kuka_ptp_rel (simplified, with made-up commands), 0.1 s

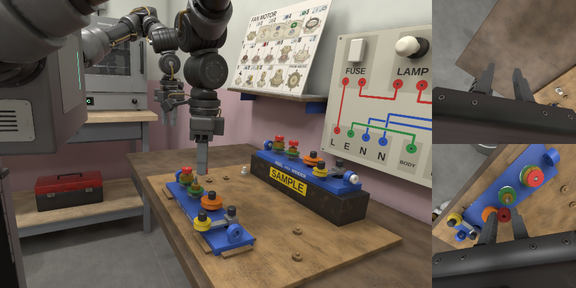R joints 118 19 -117 128 -61 11 -146, 412 -147 113, 0 0 -100, 32 95 0, 25. L joints 126 42 -124 137 -66 12 -141, 390 284 135, 0 0 -100, 63 -77 0, 33. Torso joints 718. Camera 271 -692 316, 29 92 -26, 96 -29 5

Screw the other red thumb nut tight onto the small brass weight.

R: PTP_REL {A1 -0.43, A2 -0.53, A3 0.17, A4 0.35, A5 0.20, A6 -0.77, A7 -0.64}
R: GRIP(0.0)
